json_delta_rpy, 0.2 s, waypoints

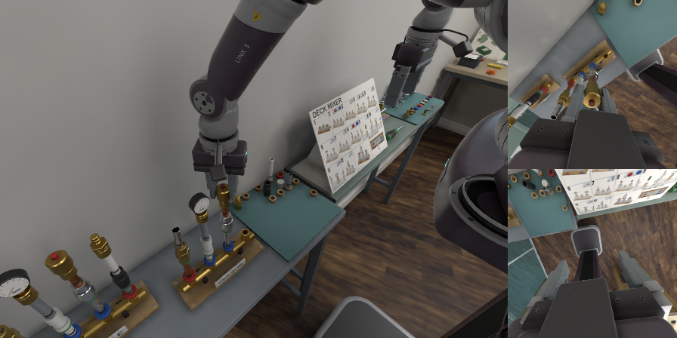R 325 -127 383, 0 0 -100, 0 -100 0, 94. L 454 353 269, 1 0 -100, -77 -64 -1, 31. Base. Camera 124 585 677, 54 -53 -65, -69 -72 1

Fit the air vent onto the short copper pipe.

{"right": {"position": {"x": 1.4, "y": 1.4, "z": 0.0}, "rotation": {"roll": -0.1, "pitch": 0.0, "yaw": 0.0}}, "left": {"rotation": {"roll": 0.1, "pitch": 0.7, "yaw": 0.7}, "grip": 0.00}, "base": {"forward": -0.2, "left": -0.2, "turn_left": 0.0}}
